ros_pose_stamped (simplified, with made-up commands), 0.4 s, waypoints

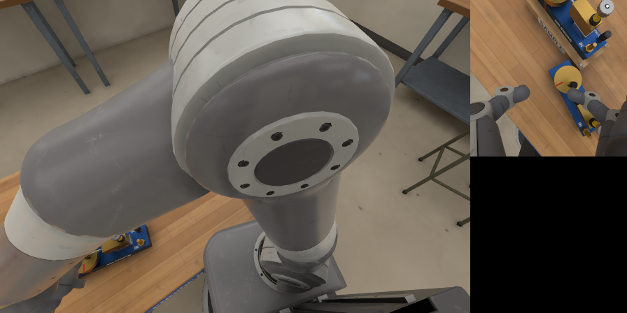R 158 501 130, 18 34 -92, 92 -38 4, 60, tips 0 -42 166, 30 125 156, 0 41 169, -30 124 157. Base. Camera 6 137 720, 51 -15 -85, -28 -96 0
pose: {position: {x: 0.1585, y: 0.5014, z: 0.1299}, orientation: {x: -0.812, y: -0.549, z: -0.174, w: 0.094}}
gripper: {position: 0.0598}
thumb: {thumb_x: 0.0000, thumb_y: -0.0423, thumb_z: 0.1665}
index: {index_x: 0.0303, index_y: 0.1253, index_z: 0.1563}
middle: {middle_x: 0.0000, middle_y: 0.0407, middle_z: 0.1689}
ring: {ring_x: -0.0303, ring_y: 0.1242, ring_z: 0.1574}
base: {forward: 0.0000, left: 0.0000, turn_left: 0.000}

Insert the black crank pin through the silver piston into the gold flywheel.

pose: {position: {x: 0.0896, y: 0.5013, z: 0.1491}, orientation: {x: -0.813, y: -0.546, z: -0.169, w: 0.107}}
gripper: {position: 0.0594}
thumb: {thumb_x: 0.0000, thumb_y: -0.0424, thumb_z: 0.1661}
index: {index_x: 0.0303, index_y: 0.1258, index_z: 0.1561}
middle: {middle_x: 0.0000, middle_y: 0.0406, middle_z: 0.1690}
ring: {ring_x: -0.0303, ring_y: 0.1239, ring_z: 0.1575}
